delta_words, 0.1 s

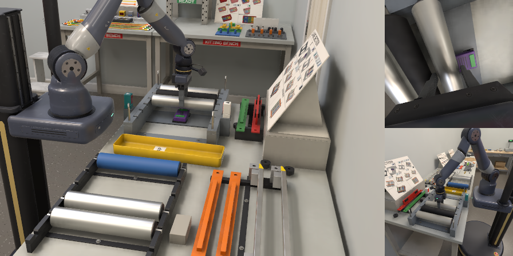R -21 596 1570, 0 100 -1, -18 -1 -98, 57. Base. Camera 666, 1 42 91, 100 -3 0

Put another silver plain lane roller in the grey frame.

R left 1 up 24 near 8 tipaway 0 B500500500
